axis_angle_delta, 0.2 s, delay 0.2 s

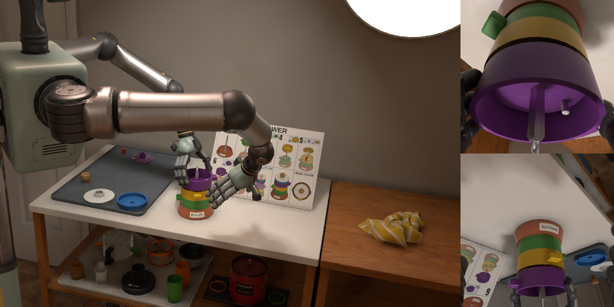R 605 -84 168, -4 54 -84, -100 -7 0, 126, tips 0 -75 145, 23 74 147, 0 74 147, -23 74 147. L 592 126 140, 7 -41 -91, 98 18 0, 104, tips 0 62 145, 23 -57 147, 0 -60 147, -23 -56 147. Base. Camera -217 -1292 937, 51 76 -39, 84 -53 6

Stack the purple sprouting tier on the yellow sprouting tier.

right position: 0.0 0.0 0.0; thumb: 0.0 0.0 0.0; index: 0.0 0.0 0.0; middle: 0.0 0.0 0.0; ring: 0.0 0.0 0.0
left position: 0.0 0.0 -0.6; rotation: 0.15 -0.92 0.37 0.1; gripper: 8.9; thumb: 0.0 -1.4 0.2; index: 0.0 0.5 0.1; middle: 0.0 1.0 0.1; ring: 0.0 0.4 0.1
base: 0.0 0.0 0.0
